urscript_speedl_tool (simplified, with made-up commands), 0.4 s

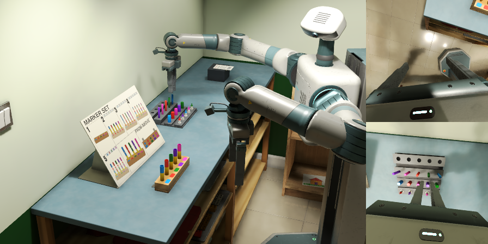R -60 901 2297, 0 100 -1, 42 1 91, 22. L 159 754 1255, 0 100 0, -4 0 100, 128. Base. Camera 1836, 0 43 90, 100 0 0

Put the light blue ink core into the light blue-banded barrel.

right: speedl(in_tool([0.040, 0.081, 0.062, 0.00, -0.01, 0.02]), a=5)
right: rq_move(211)
left: speedl(in_tool([0.000, 0.001, 0.000, 0.00, 0.00, 0.00]), a=5)
left: rq_move(0)
set_base([0.000, 0.000, 0.000])
